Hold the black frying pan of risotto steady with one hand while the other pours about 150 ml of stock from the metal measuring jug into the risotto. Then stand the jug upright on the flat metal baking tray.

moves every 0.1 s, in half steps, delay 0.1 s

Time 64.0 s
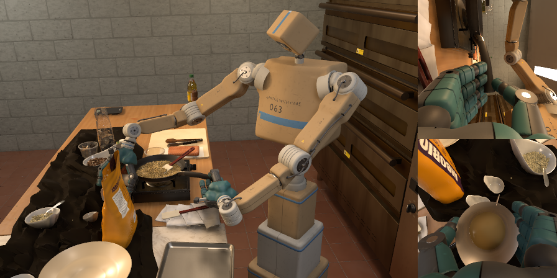C523 R384712631473584453413500550114t500426680i543565683m514566683r486565683l457565683e477650701 L497699609475500597500400500008t500523680i543489683m514489683r486489683l457489683e580660579

Lt500491497m500508496r500509496
hold
hold
hold
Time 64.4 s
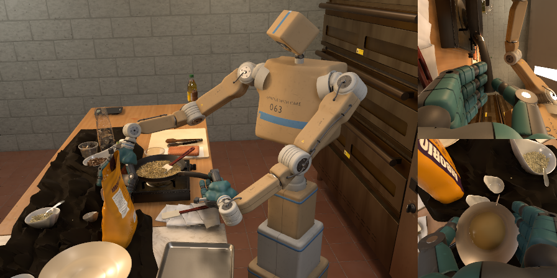C523 R384712631473584453413500550114t500426680i543565683m514565683r486565683l457565683e477650701 L497699609475500597500400500008t500523680i543489683m514489683r486489683l457489683e580660579

hold
hold
hold
hold
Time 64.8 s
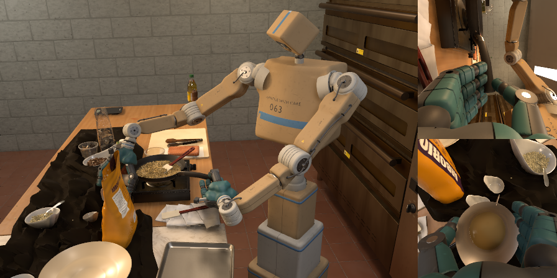C523 R384712631473584453413500550114t500426680i543565683m514565683r486565683l457565683e477650701 L497699609475500597500400500008t500523680i543489683m514489683r486489683l457489683e580660579

hold
hold
hold
hold
